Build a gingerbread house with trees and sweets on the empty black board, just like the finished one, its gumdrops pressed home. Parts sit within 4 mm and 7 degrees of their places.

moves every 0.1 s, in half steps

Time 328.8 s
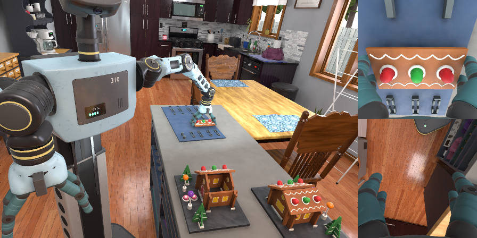C526 R445587323500600500585500552112t519434631i519566631m481566631r481434631e369537315 L556654566499600500597501526112t518579623i519420622m481420622r481579623e510553525

Lt500487506i500516507m500516507r500482507
Lt500484507i500523509m500522509r500476509
Lm500522509
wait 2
L498488499
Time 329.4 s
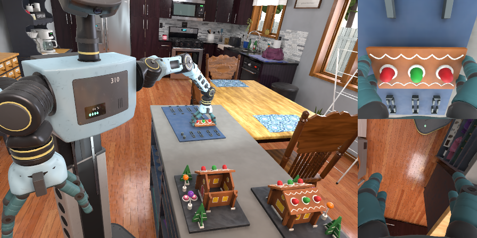C526 R445587323500600500585500552112t519434631i519566631m481566631r481434631e369537315 L556654566500600500597500526112t518576624i519422623m481422623r481576624e510553525

L496472498
L497442497
L497418488502500501500
L495416452506500501500
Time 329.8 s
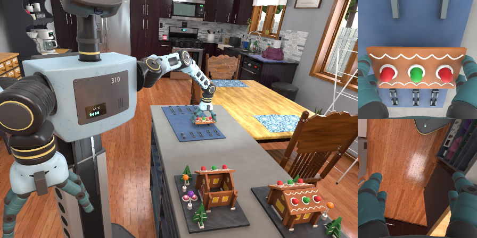C526 R445587323500600500585500552112t519434631i519566631m481566631r481434631e369537315 L555647565499600500597501526112t518576625i519422623m481422623r481576625e506547528

L495430411510502502500e453416508
L497448377513504501500
L500462358513504501500
L497470352512502503500
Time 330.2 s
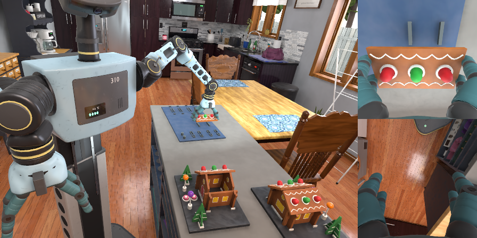C526 R445587323500600500585500552112t519434631i519566631m481566631r481434631e369537315 L555637549499600507597499525112t518576625i519422623m481422623r481576625e500533528

L496474350512502503500
L493476351514502504500e513464480
L493476351514502504500
L493478351514502504500
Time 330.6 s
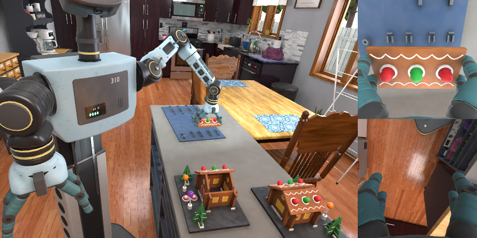C526 R445587323500600500585500552112t519434631i519566631m481566631r481434631e369537315 L555633525497599516597499524112t518576625i519422623m481422623r481576625e502526524

L492476353513502506500
L492478353513502506500
L494476353512502503500
L493478355512502503500
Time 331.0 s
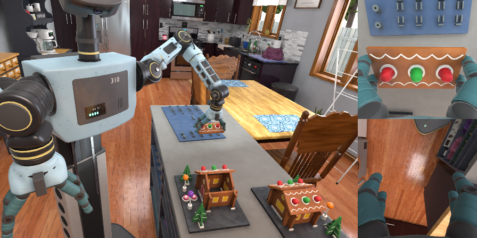C526 R445587323500600500585500552112t519434631i519566631m481566631r481434631e369537315 L554630501495597524597500523112t518576625i519422623m481422623r481576625e508528522

L493476355512502503500
L493478355514502504500
L493476355514502504500
L493478355514502504500
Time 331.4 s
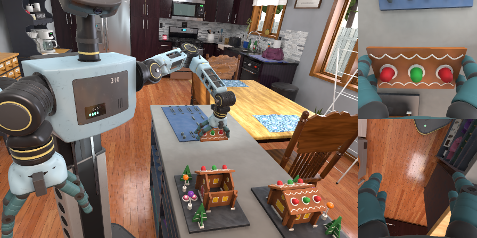C526 R445587323500600500585500552112t519434631i519566631m481566631r481434631e369537315 L553626477493595531598500521112t518576625i519422623m481422623r481576625e518544519

L494478358514500504500e566686418
L493478360514500504500e567650392
L493478362514502504500e573576377
L491478361514504504500e577514368
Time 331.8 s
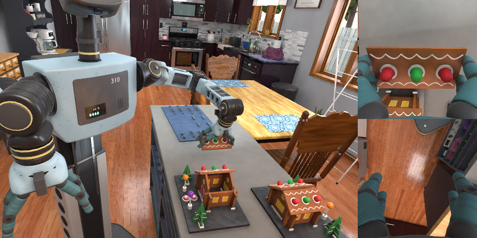C526 R445587323500600500585500552112t519434631i519566631m481566631r481434631e369537315 L552623455491592538598501522112t518576625i519422623m481422623r481576625e529570505

L493474360514504502500e575474358
L496472359515504500500e565456351
L496470359515504500500e550452339
L497472357515502500500e532452335
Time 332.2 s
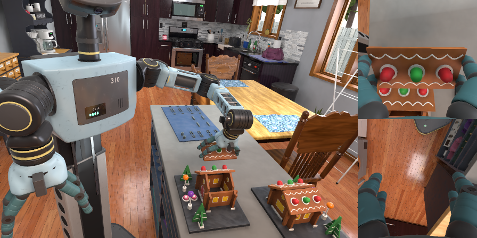C526 R445587323500600500585500552112t519434631i519566631m481566631r481434631e369537315 L552619431490588547598501520112t518576625i519422623m481422623r481576625e540565480

L495474356513502501500e514452332
L494488358513502501500e494458327
L493506362512502503500e473466327
L492532388508502501500e463480349
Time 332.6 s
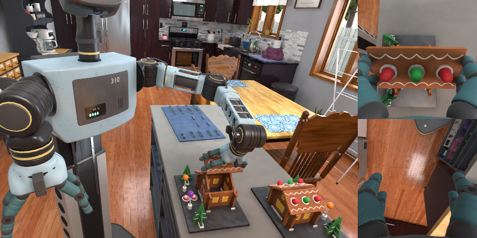C526 R445587323500600500585500552112t519434631i519566631m481566631r481434631e369537315 L551617408489583555598501519112t518576625i519422623m481422623r481576625e541558452

L495556421504502500500e461494385
L497562457e469506430
L499556482
L500538496
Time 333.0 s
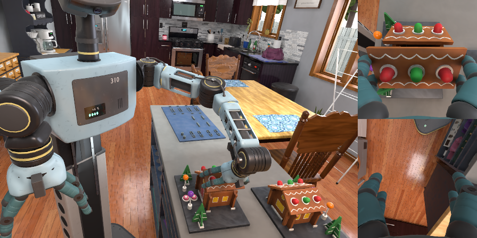C526 R445587322500600500585500552112t519434631i519566631m481566631r481434631e369537315 L551625397489581557598500519112t518576625i519422623m481422623r481576625e536558437

hold
Lt500485506r500480507
hold
hold
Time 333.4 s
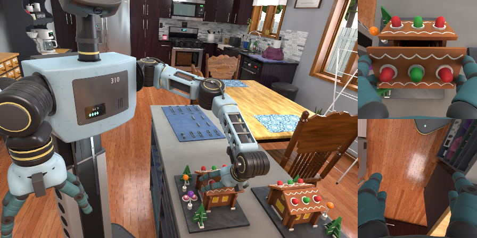C526 R445587323500600500585500552112t519434631i519566631m481566631r481434631e369537315 L551628397489582557598500518112t518576625i519422623m481422623r481576625e535559436

hold
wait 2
L499500506
L499500508
hold
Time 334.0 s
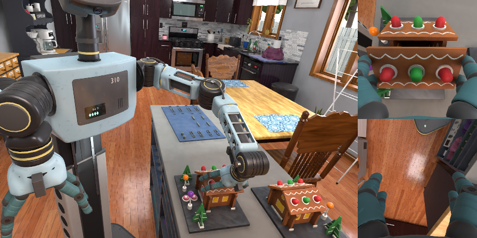C526 R445587323500600500585500552112t519434631i519566631m481566631r481434631e369537315 L551628398489582556598500518112t518576625i519422623m481422623r481576625e535559436

hold
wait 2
L500498504
L501500507498500499500
L502502510
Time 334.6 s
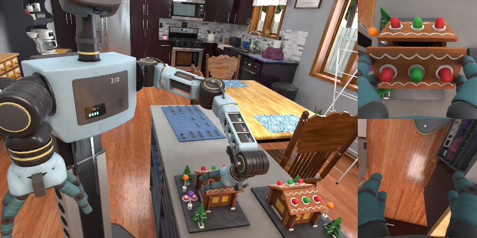C526 R445587323500600500585500552112t519434631i519566631m481566631r481434631e369537315 L551628398489582556598500518112t518576625i519422623m481422623r481576625e536559437

L500506511
L498508510
L498510510
L498510510
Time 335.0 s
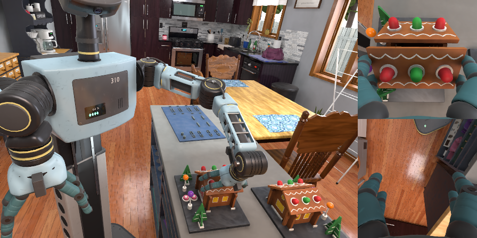C526 R445587323500600500585500552112t519434631i519566631m481566631r481434631e369537315 L551630399490582556598500518112t518576625i519422623m481422623r481576625e536559438

L498510510
L498508510
L498508510
L498508510
